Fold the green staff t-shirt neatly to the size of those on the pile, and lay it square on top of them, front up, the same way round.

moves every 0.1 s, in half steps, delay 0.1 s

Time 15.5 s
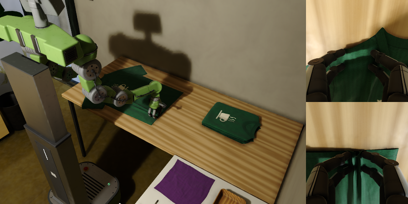C540 R505826601500600501443501418022t518480645i518518645m482518645r482482645e449744551 L381825688500600500557500582054t518537647i518466647m482465646r482535646e353748617

Rt500492502i500510502m500510502r500490502 Lt500481496i500526493m500525494r500475494
Rt500489501i500513501m500513501r500487501 Lt500473491i500538485m500538486r500462486
Rt500489501i500512501m500512501r500488501 Lt500479493i500527490m500528490r500472490
Rt500491501i500511501m500510501r500490501 Lt500491498i500510499m500510498r500490498
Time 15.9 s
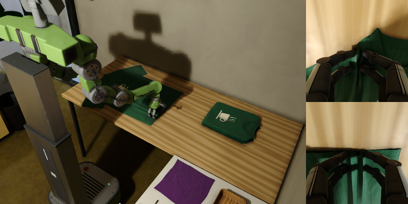C540 R505825602501600500443501418034t518474646i518524646m482524646r482475646e449744551 L381826687500600500557500582014t518519643i518489640m482487641r482513641e353748617

Rt500494500i500509501m500508501r500493500 Lt500499502i500499504m500502502r500498502
Rt500495500i500507501m500507501r500494500 Lt500501503i500496505m500499503r500500503
Rt500497500i500506501m500506501r500496501 Li500495503m500498502r500501502
Rt500503500i500496500m500496500r500505500 Lt500502502i500495503m500497502r500503502
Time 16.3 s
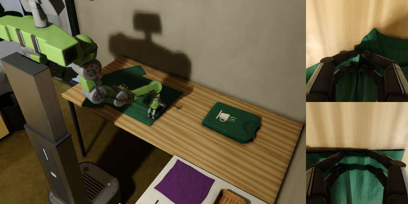C540 R505825602500600500443501418052t518465646i518533646m482533646r482466646e449744551 L381826687500600500557500582006t518515644i518493642m482489643r482510643e353748617

Rt500517496i500477494m500477494r500524494 Lt500507501i500489503m500491502r500509502
Rt500530490i500460484m500459484r500541484 Lt500513502i500482503m500485503r500516503
Rt500532487i500457479m500457479r500543479 Lt500514502i500482503m500484503r500517503
Rt500519494i500476490m500476490r500525490 Lt500512502i500487501m500485502r500516502
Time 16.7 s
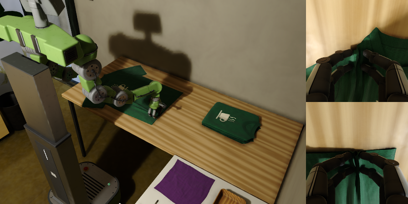C540 R505826601500600500443500418016t518482643i518514641m482513641r482486641e449744551 L381825687500600500557500582021t518520645i518483645m482482645r482517645e353748617

Rt500508500i500491500m500488498r500514497 Lt500508501m500488501r500513501
Rt500502502i500499503m500496502r500505501 Lt500506501i500496500m500490501r500510501
Rt500501501i500500502m500497501r500503500 Lt500504500i500498500m500492501r500508501
Rt500501501i500501502m500498501r500502501 Lt500499500i500501500m500499501r500501501
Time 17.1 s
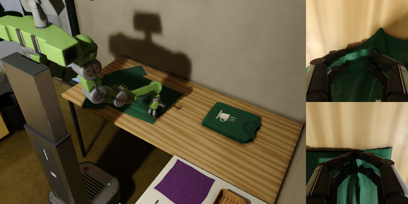C540 R505826601500600500443500418003t518488643i518507641m482509642r482490642e449744551 L381825687500600500557500582046t518532647i518470646m482469646r482531646e353748617

Rt500498501i500504502m500502501r500498501 Lt500493499i500508499m500507499r500492499
Rt500490502i500513503m500511503r500489503 Lt500481495i500525493m500525493r500475493
Rt500485502i500518503m500517503r500483503 Lt500471489i500539483m500540483r500460483
Rt500486503i500517503m500517503r500483503 Lt500475490i500533484m500535485r500466485
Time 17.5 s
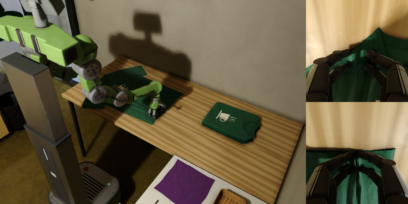C540 R505826601500600500443501418015t518483645i518515644m482514645r482485644e449744551 L381826687500600500557500582020t518520644i518485643m482482643r482518643e353748617

Rt500488502i500514502m500515502r500486502 Lt500489498i500513496m500514496r500486496
Rt500492501i500511501m500513501r500489501 Lt500496501i500503502m500506501r500494501
Rt500494501i500509501m500510501r500492501 Lt500499502i500500503m500502502r500497502
Ri500507501m500508501 Li500499502m500501501r500499501
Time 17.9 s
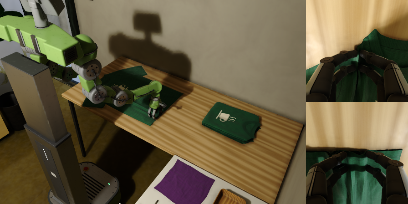C540 R505825602500600500443501418041t518471647i518528646m482527646r482471646e449744551 L381826687500600500557500582002t518512643i518494641m482491642r482510642e353748617

Rt500500499i500501500m500501500r500499500 Lt500500501i500498502m500500501r500500501
Rt500514496i500481495m500481495r500520495 Lt500505502i500492503m500494502r500506502
Rt500528490i500462485m500462485r500538485 Lt500511502i500484503m500487503r500513502
Rt500536483i500451473m500451473r500549473 Lt500512502i500483503m500485503r500514503
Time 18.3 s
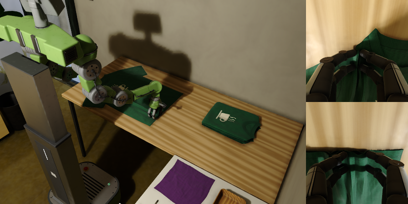C540 R505826601500600500443500418030t518476645i518522644m482522644r482478644e449744551 L381825687500600500557500582010t518515645i518489645m482488644r482513645e353748617

Rt500525489i500467483m500467482r500533482 Lt500512501m500486502r500514502
Rt500514496i500483494m500479492r500521492 Lt500509501m500488502r500511502
Rt500508499i500490498m500487497r500513497 Lt500506501i500497500m500490501r500509501
Rt500503501i500497501m500494500r500506500 Li500498500r500507501
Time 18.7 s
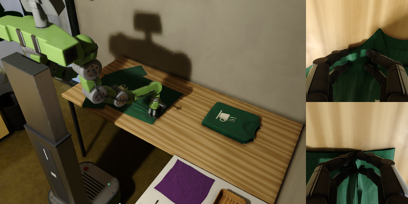C540 R505826601500600500443500418001t518489642i518507640m482509641r482491642e449744551 L381825688500600500557500582037t518528646i518475647m482475646r482525646e353748617

Rt500501501i500499502m500497501r500503500
Rt500500501i500501502m500498501r500502500 Lt500499500i500501500m500499500r500501500
Rt500495501i500506502m500505501r500496501 Lt500488497i500516495m500516496r500484496
Rt500490502i500513503m500512502r500489502 Lt500476492i500532487m500533488r500468488
Rt500488502i500515503m500514502r500487502 Lt500469486i500541477m500543479r500458478
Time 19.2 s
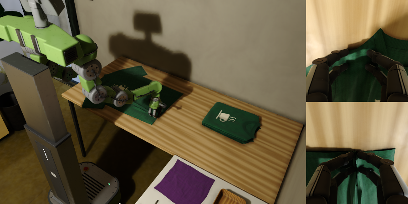C540 R505826601500600500443500418005t518488644i518509643m482510644r482489644e449744551 L381825687500600500557500582033t518526646i518477646m482474646r482526646e353748617

Rt500489503i500514503m500514503r500487503 Lt500480492i500527487m500528487r500472487
Rt500491502i500512502m500511502r500490502 Lt500491497i500513496m500514495r500485495
Rt500493502i500510502m500509502r500492502 Lt500497500i500505500m500506499r500493499
Lt500498501i500502501m500503500r500496500
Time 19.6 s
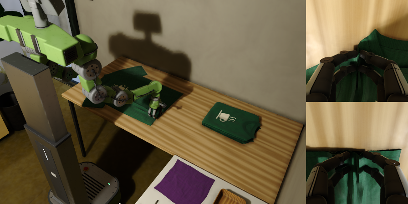C540 R505825602501600500443501418030t518477646i518523646m482523646r482477646e449744551 L381826687500600500557500582000t518511642i518495641m482491642r482509642e353748617

Rt500502500i500498500m500498500r500503500 Lt500499500i500500501m500502500r500497500
Rt500513496i500482495m500482495r500518494 Lt500503502i500494503m500497502r500503502
Rt500523491i500469488m500469488r500532487 Lt500508502i500487504m500490503r500510503
Rt500525489i500467484m500467484r500533484 Lt500510502i500485503m500488503r500512503
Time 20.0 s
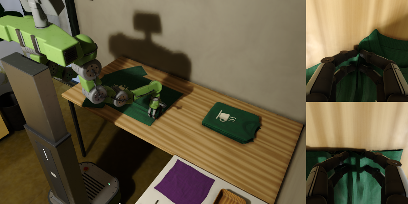C540 R505825601501600500443501418034t518475647i518525646m482525646r482475647e449744551 L381826687500600500557500582003t518512644i518493642m482490643r482510643e353748617

Rt500513495i500483493m500483493r500517493 Lt500510502i500489502m500489503r500512503
Rt500505500i500494499m500491498r500509498 Lt500508502m500491502r500510502
Rt500503501i500496500m500493499r500506499 Lt500502502i500500501m500497502r500504502
Rt500500501i500500501m500497500r500502500 Lt500495499i500507498m500506498r500493498
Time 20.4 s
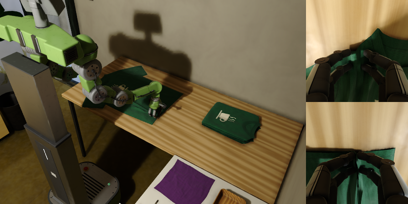C540 R505826601500600500443500418001t518490643i518507641m482510643r482491642e449744551 L381825687500600500557500582027t518522646i518479646m482480646r482520646e353748617

Rt500494502i500506503m500504502r500495502 Lt500487496i500518494m500517494r500482494
Rt500491503i500511504m500509503r500490503 Lt500481493i500525489m500526489r500473489
Rt500490503i500512504m500510503r500490503 Lt500489496i500516494m500516494r500483494
Rt500491503i500511503m500510503r500491503 Lt500497500i500504500m500508499r500493499
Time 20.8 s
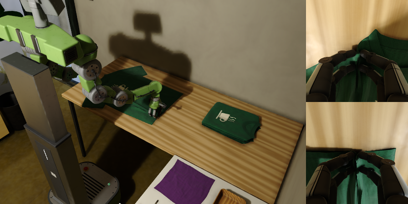C540 R505826601500600500443500418009t518487645i518512644m482512644r482487644e449744551 L381826687500600500557500582002t518511643i518493642m482490642r482509642e353748617

Rt500493502i500509502m500509502r500493502 Lt500499501i500501501m500504500r500496500
Rt500498501i500503501m500503501r500498501 Lt500500501i500500501m500503500r500497500
Rt500504499i500494499m500495499r500505499 Lt500502501i500498501m500500501r500499500
Rt500511496i500485495m500485495r500514495 Lt500504501i500493502m500496501r500505501
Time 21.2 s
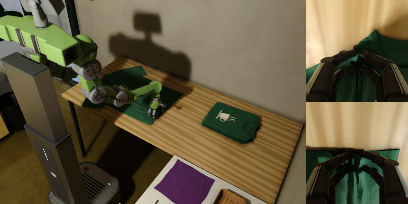C540 R505825601501600500443501418024t518480647i518520646m482520646r482480646e449744551 L381825687500600500557500582003t518511645i518492643m482490644r482509644e353748617

Rt500516494i500478491m500478491r500522491 Lt500506502i500490503m500493502r500508502
Ri500483493m500482493r500518493 Lt500506502m500492502r500509502
Rt500504499i500493498m500492497r500508497 Lt500506502m500492502r500508502
Rt500501500i500497500m500495499r500504499 Lt500505502m500493502r500507502
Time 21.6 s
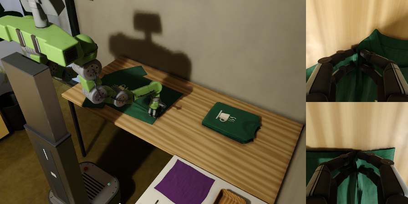C540 R505826601500600500443500418002t518490643i518508642m482509643r482490643e449744551 L381825688500600500557500582015t518515646i518484646m482486645r482514645e353748617

Ri500498500m500496499r500504499 Lt500499500i500503499m500501500r500499500
Rt500501500i500499500r500503500 Lt500492498i500512496m500511497r500489497
Rt500500501i500500501m500498500r500502500 Lt500486495i500520492m500520492r500480492
Rt500499501i500502501m500500501r500500501 Lt500486494i500520491m500521491r500479491
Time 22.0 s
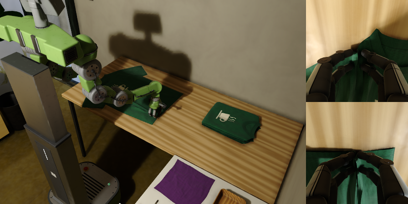C540 R505826601500600500443500418003t518489644i518508643m482510644r482489644e449744551 L381825687500600500557500582013t518515646i518486645m482485645r482515645e353748617

Ri500502501m500501501r500499501 Lt500492497i500510496m500512495r500488495
Rt500500501i500500501m500498500r500501500 Lt500495498i500507498m500509497r500491497
Rt500503499i500494498m500493498r500506498 Lr500492497
Rt500508497i500488495m500487495r500513495 Lt500493497i500510496m500512495r500488495
Rt500515493i500479489m500478489r500522489 Lt500486493i500519490m500521489r500479489
Rt500519491i500474485m500473484r500527485 Lt500482491i500524486m500526485r500474485
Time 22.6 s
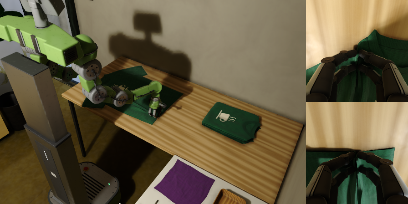C540 R505826601500600500443500418002t518490644i518508644m482509645r482490644e449744551 L381826687500600500557500582001t518510644i518493644m482491644r482509644e353748617

Rt500525485i500466476m500464475r500536476 Lt500474484i500534476m500536475r500464475
Rt500527483i500463473m500461472r500538473 Lt500472482i500537472m500539471r500461472
Rt500529481i500461470m500459469r500540470 Lt500471481i500539471m500540470r500460470
Ri500460470 Li500539470
hold
Ri500460469m500459468 Lm500540469
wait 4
R499496498 L499494498
R500488500 L497486499
R503476501 L498474501
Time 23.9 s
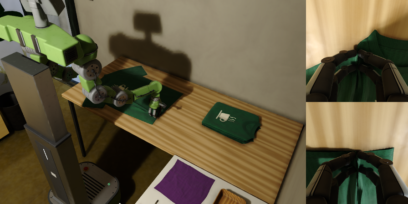C540 R505826601500600500443500418000t518492644i518508644m482509644r482492644e449744551 L381825687500600500557500582000t518509644i518492643m482492644r482509644e353748617

R502464499 L498464501r500459470
R501454496 L497456499
R499448496 L496446499
R499438498502500499500 L496438499502500499500
